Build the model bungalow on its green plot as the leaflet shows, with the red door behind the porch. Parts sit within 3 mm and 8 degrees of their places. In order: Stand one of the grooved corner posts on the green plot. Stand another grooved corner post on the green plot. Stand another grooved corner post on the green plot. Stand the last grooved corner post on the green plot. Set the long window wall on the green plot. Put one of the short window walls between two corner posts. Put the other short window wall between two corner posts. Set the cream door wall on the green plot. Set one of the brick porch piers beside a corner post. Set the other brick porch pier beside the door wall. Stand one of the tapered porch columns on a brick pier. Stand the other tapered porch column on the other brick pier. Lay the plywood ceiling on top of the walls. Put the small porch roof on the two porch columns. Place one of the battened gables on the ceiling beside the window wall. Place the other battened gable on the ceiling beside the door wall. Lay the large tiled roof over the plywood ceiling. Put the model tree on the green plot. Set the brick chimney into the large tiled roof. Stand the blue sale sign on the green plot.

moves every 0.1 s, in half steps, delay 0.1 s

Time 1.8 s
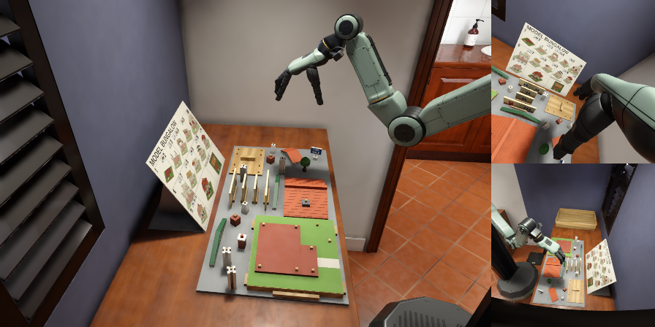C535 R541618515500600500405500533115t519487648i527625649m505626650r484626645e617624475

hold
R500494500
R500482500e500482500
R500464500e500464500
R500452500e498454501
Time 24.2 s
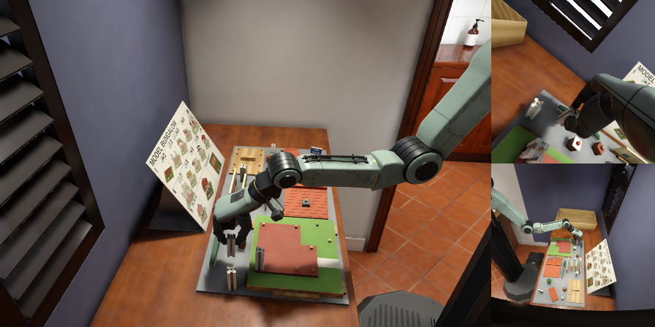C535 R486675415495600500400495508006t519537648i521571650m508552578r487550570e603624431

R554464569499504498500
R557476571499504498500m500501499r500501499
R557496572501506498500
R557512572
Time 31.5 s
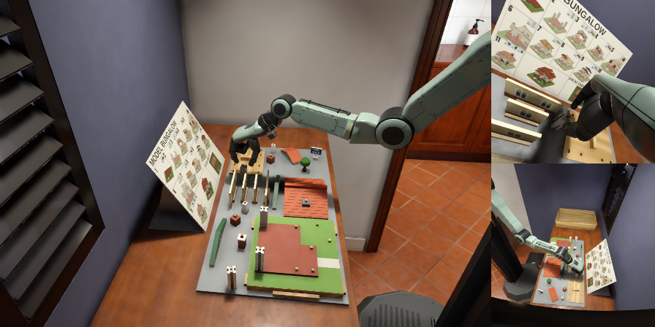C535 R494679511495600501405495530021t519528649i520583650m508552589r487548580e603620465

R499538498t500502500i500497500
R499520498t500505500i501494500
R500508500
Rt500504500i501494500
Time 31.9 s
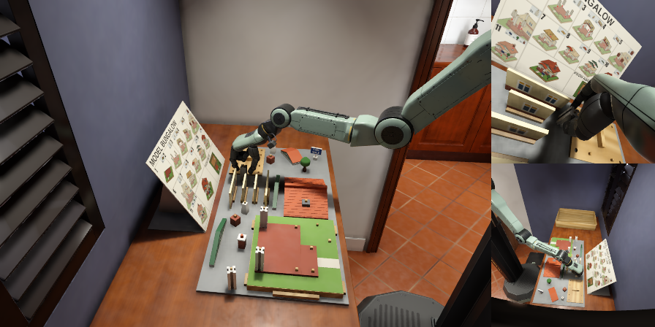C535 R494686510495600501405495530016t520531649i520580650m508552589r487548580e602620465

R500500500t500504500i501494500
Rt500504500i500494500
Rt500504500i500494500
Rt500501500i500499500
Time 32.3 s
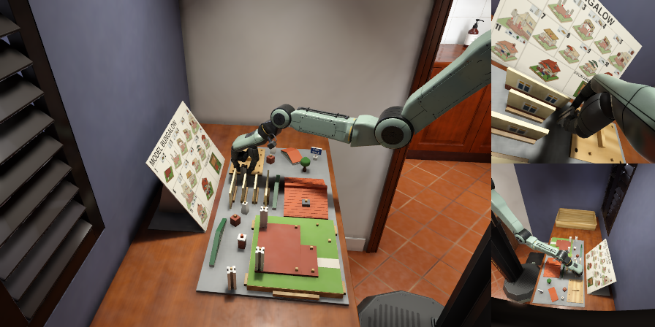C535 R494686510495600501405495530009t520535649i521573651m508552589r487548580e602620465

Rt500504499i501494498m500500499r500500499
Rt501510497i502490496m500500496r500500496
Rt501514496i502486495
Rm500500496r500500496
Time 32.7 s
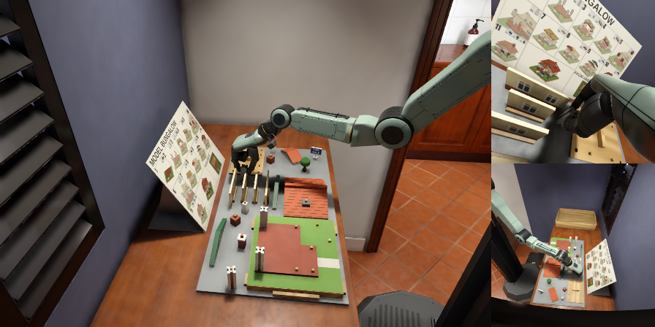C535 R494686510495600501405495530007t520536649i522571650m508553587r487548577e602620465

Rt501514496i502487496m500500496r500500497
R500496500m500500496r500500497
R500478500i502486496m500500496r500500497
R502458499t501514496m500500496r500501497
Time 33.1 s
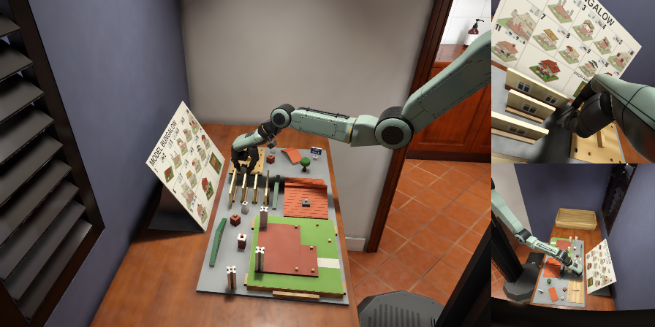C535 R494685510495600501405495530006t519537648i521571650m508553582r487549573e602620465

R505440490r500501497
R512428478499498498500t502514496m500500497r500501497
R522426456m500501497r500501497
R531432436500498500500
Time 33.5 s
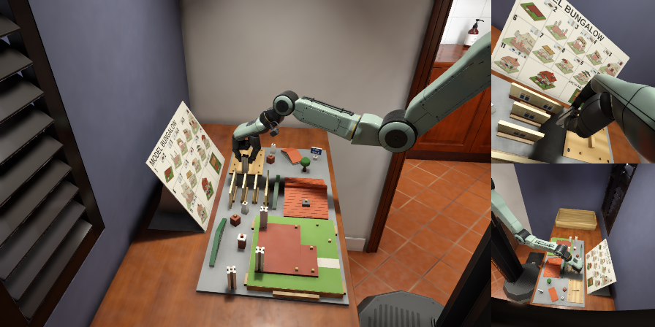C535 R496671507495600501404495529006t519537648i521571650m508553578r487550570e605621463

R538454418500496500500
R542474406499496498500m500500499r500502499
R546492403499496498500
R548500402
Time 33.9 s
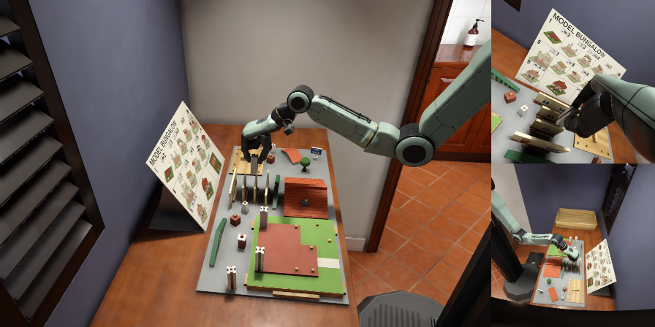C535 R504662488494600502404494527006t519537648i521571650m508554576r487551568e614628455

R548506402498496499500
R548508402
R547512400499496498500
R543512401499494498500
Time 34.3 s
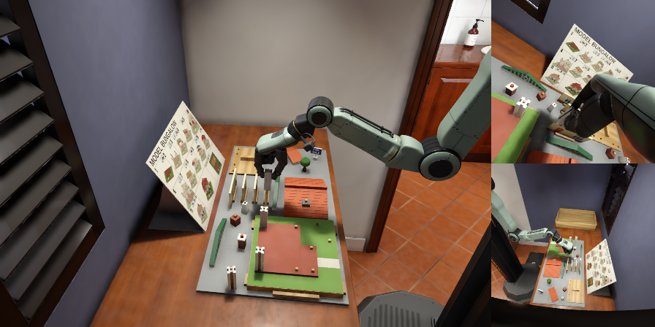C535 R515663467494600501403494525006t519537648i521571650m508554576r487552567e627633445

R536512399
R528514398498496501500
R523514397498496501500
R521514396500496500500
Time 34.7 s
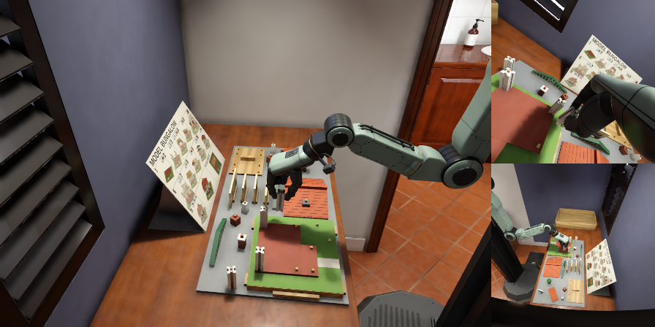C535 R522666444494600502403494522006t519537648i521571650m508554576r487552567e638635440

R518512394500494500500
R516512395
R518514394498496499500
R517514397498494499500
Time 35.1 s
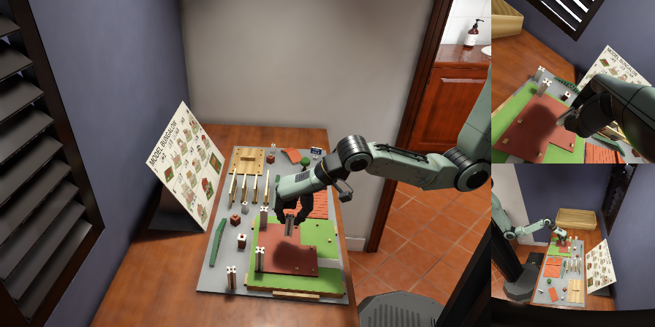C535 R526668421494600502402493519006t519537648i521571650m508554576r487552567e642636437

R516512409
R515512424498496501500
R508518452
R502524480
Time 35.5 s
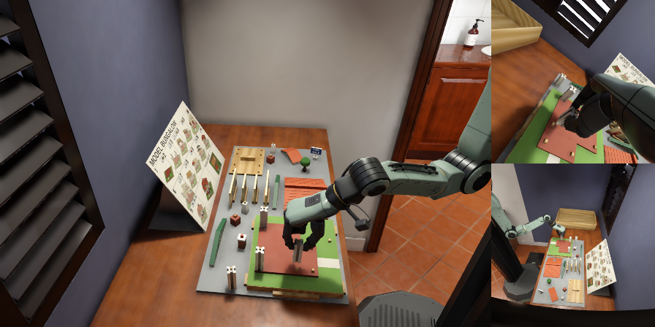C535 R530671402493600501402493516006t519537648i521571650m508554576r487552567e641636434

R501516496
R500506500
hold
hold
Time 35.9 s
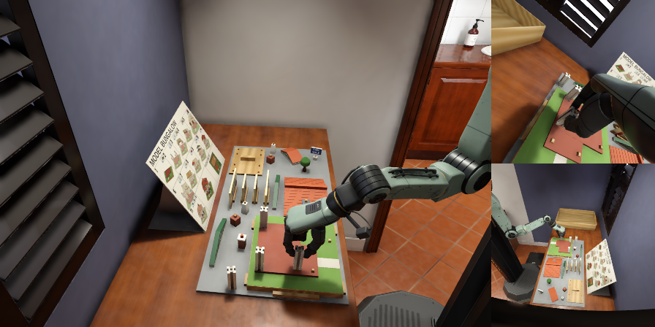C535 R530674401493600501401493516006t519537648i521571650m508554576r487552567e641636434

hold
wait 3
R498502501499502498500
R498504501
R500506500499500498500
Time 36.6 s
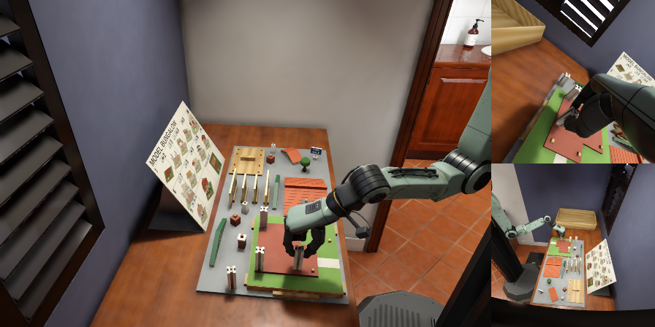C535 R530674401494600501402494516006t519537648i521571650m508554576r487552567e641636434

R500508500
R500510500
R500510500
R500510500
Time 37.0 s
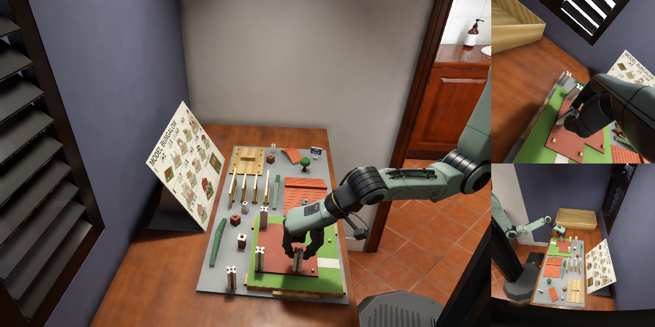C535 R530676401495600500401495516006t519537648i521571650m508554576r487552567e641636434

R500508500
R500508500
R500506500
hold
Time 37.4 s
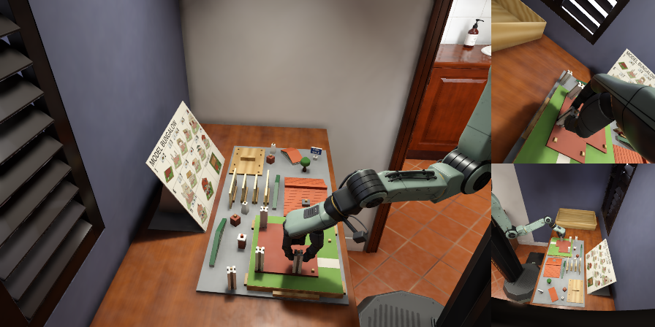C535 R529678401495600500401495516006t519537648i521571650m508554576r487552567e641636434

hold
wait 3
R500498500t501507499i501492498
R500496500t500499500i500499500
Ri500501500
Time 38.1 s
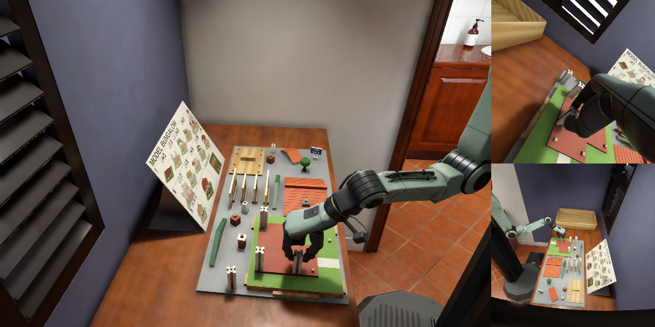C535 R530678401495600500401495516007t519536648i521572650m508554576r487552567e641636434

hold
Rt500500499i500501500
Rt500499500i500501500
Rt500495500i499505499m500500501r500500501
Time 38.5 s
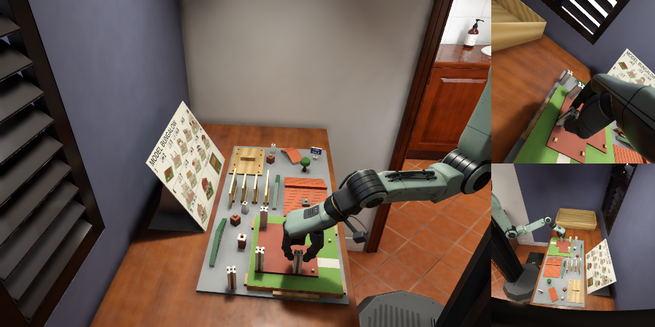C535 R530678401495600500401495516010t519535648i521573651m508554576r487552567e641636434

Rt500492500i498511499m500500502r500498505
Rt501494500i499509499m500499508r500499506
Rt500498500i499505500m500499506r500499506
R500498500m499500507r500499506
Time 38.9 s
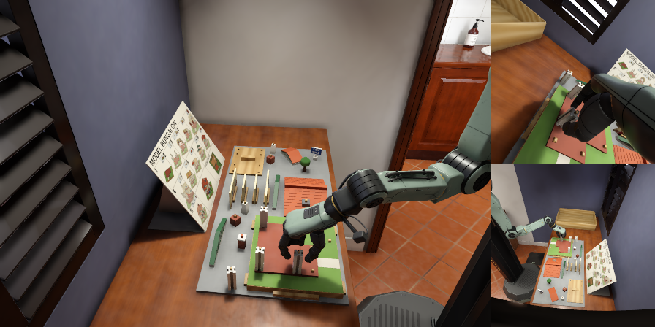C535 R529678401495600500401495516021t519528648i520583650m509553581r487551572e641636434

R500482500t500502500m499501504r500498505
R500462500t500500501i500501500m499501504r500498505
R491448498m500500503
R476444497500496500500t500499500
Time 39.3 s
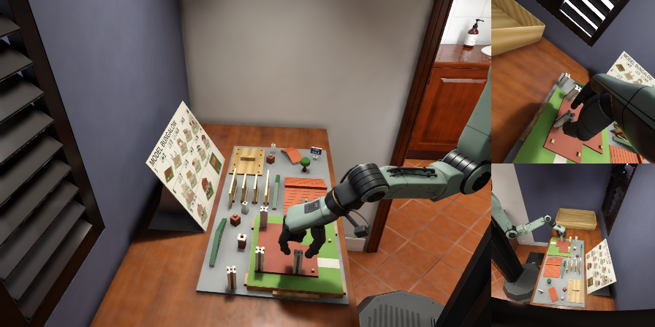C535 R529672401495600500401495516021t519529649i520584650m508553586r487549579e640636434

R448454493501492498500i500499500m500500502
R421472488501488498500m500500502
R407490484500488500500
R406504485500486500500
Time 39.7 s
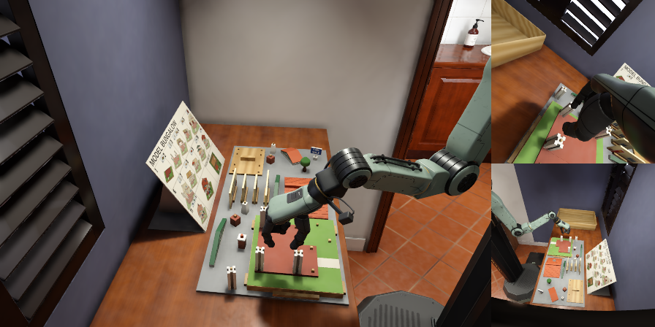C535 R516664399496600500401496509021t519528648i520584650m508553589r487548580e629633430

R406510485500486500500m500500501
R408510486499486502500
R415510488499488502500
R428514490501490502500
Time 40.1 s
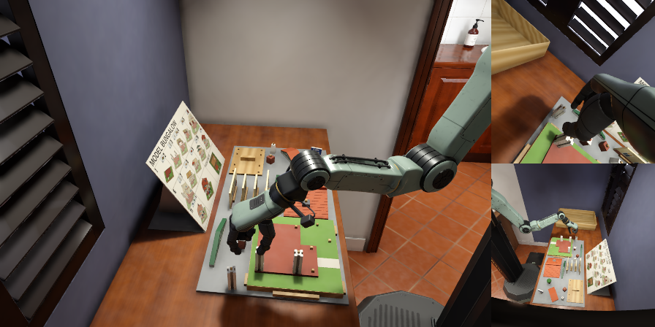C535 R495666395496600500400496499021t519528648i520584650m508552589r487548580e611627426

R453522491501492502500
R480528496
R496518499
hold
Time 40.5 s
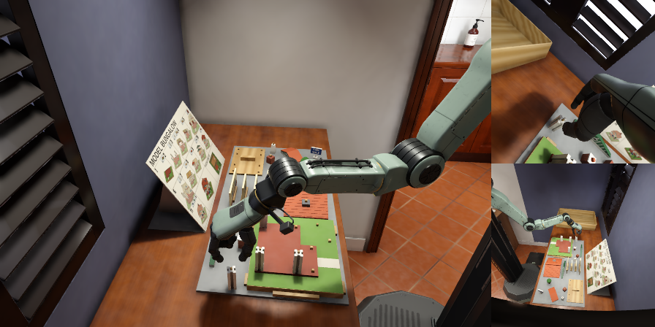C535 R487671394497600500400497494021t519528648i520584650m508552590r487548580e601622424

hold
R500502500
hold
hold
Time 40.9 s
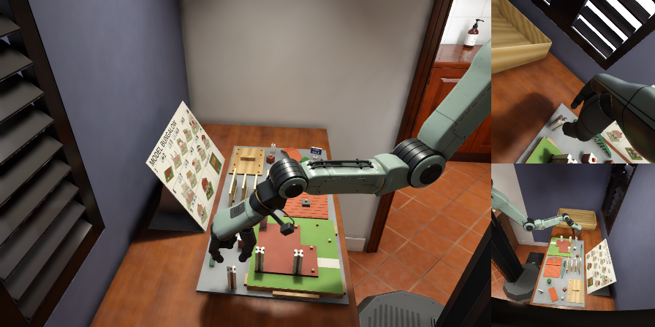C535 R486671394496600500400496495021t519528648i520584650m508552590r487548580e601622424

hold
R501516502498500501500
R501534502
R501546502
R499550502
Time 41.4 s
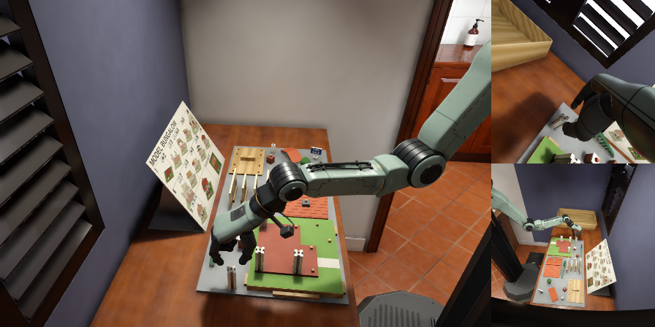C535 R487675394496600499400495495021t519528648i520584650m508552590r487548580e602622424

R501546502
R500536500t500501500i500499500
R500522500t500504500i500495500
R500510500
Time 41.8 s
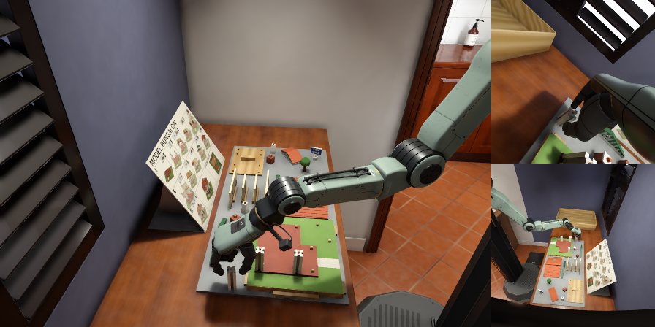C535 R486684394496600499400496495021t519528648i520584650m508552590r487548580e601622424

Rt500504500i500495500
Rt500504500i501495500
Ri501495500
Rt500503500i501495500
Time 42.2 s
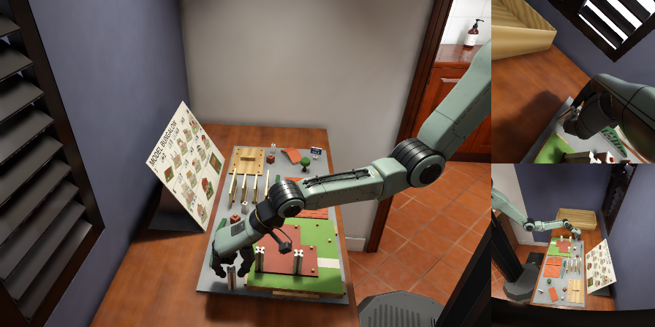C535 R486686394495600499400495495013t520533648i520578650m508552590r487548580e601622424

Rt500503500i500495500
Rt500504500i500495500
Rt500499500i500499500
Rt500505499i501495498m500500499r500500499
